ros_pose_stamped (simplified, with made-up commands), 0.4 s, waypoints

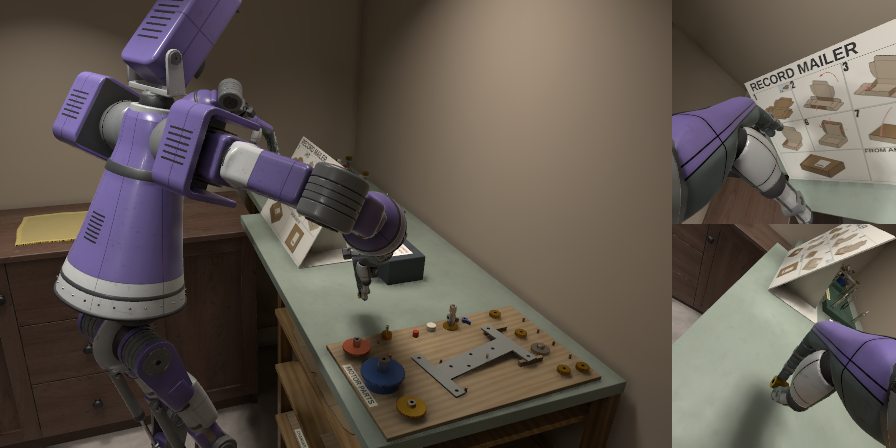R 300 -368 72, 4 -4 -100, 60 80 -1, 2, tips 15 35 124, 16 60 125, 6 45 63, -10 43 56. L 496 175 245, 0 0 -100, -100 0 0, 96, tips 15 12 123, 21 -106 124, 4 -106 125, -13 -107 122. Base. Camera -627 -1011 725, 72 57 -39, 63 -77 4
right_pose: {position: {x: 0.2995, y: -0.3679, z: 0.0723}, orientation: {x: 0.318, y: 0.948, z: -0.012, w: 0.023}}
right_gripper: {position: 0.0020}
right_thumb: {thumb_x: 0.0150, thumb_y: 0.0352, thumb_z: 0.1241}
right_index: {index_x: 0.0156, index_y: 0.0595, index_z: 0.1254}
right_middle: {middle_x: 0.0065, middle_y: 0.0449, middle_z: 0.0631}
right_ring: {ring_x: -0.0104, ring_y: 0.0431, ring_z: 0.0555}
left_pose: {position: {x: 0.4958, y: 0.1749, z: 0.2446}, orientation: {x: -0.707, y: 0.707, z: 0.000, w: 0.000}}
left_gripper: {position: 0.0960}
left_thumb: {thumb_x: 0.0150, thumb_y: 0.0120, thumb_z: 0.1231}
left_index: {index_x: 0.0211, index_y: -0.1057, index_z: 0.1242}
left_middle: {middle_x: 0.0040, middle_y: -0.1062, middle_z: 0.1253}
left_ring: {ring_x: -0.0126, ring_y: -0.1069, ring_z: 0.1215}
base: {forward: 0.0000, left: 0.0000, turn_left: 0.000}

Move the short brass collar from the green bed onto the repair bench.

right_pose: {position: {x: 0.3278, y: -0.3119, z: 0.0400}, orientation: {x: 0.400, y: 0.916, z: -0.009, w: 0.024}}
right_gripper: {position: 0.0000}
right_thumb: {thumb_x: 0.0169, thumb_y: 0.0496, thumb_z: 0.1195}
right_index: {index_x: 0.0186, index_y: 0.0460, index_z: 0.1207}
right_middle: {middle_x: 0.0064, middle_y: 0.0449, middle_z: 0.0631}
right_ring: {ring_x: -0.0105, ring_y: 0.0427, ring_z: 0.0557}
left_pose: {position: {x: 0.4956, y: 0.1749, z: 0.2446}, orientation: {x: -0.707, y: 0.707, z: 0.000, w: 0.000}}
